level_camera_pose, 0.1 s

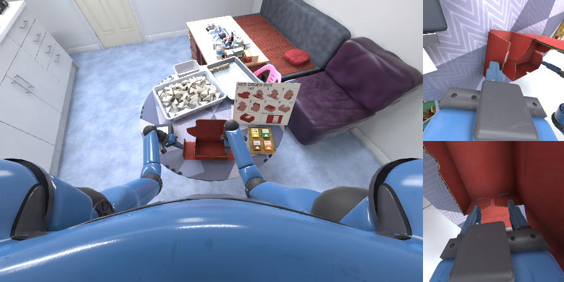R 102 819 402, 1 100 1, 4 -1 100, 62. L -198 836 405, 60 80 -1, 80 -60 -1, 0. Base. Head 0 62. Camera 897, 0 88 47, 100 0 0
R526705351501600501504499600062 L451709351560580499580440499000 B500500500 E500500

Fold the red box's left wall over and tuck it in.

R526707350500600500503500600062 L452715352553585499585447499000
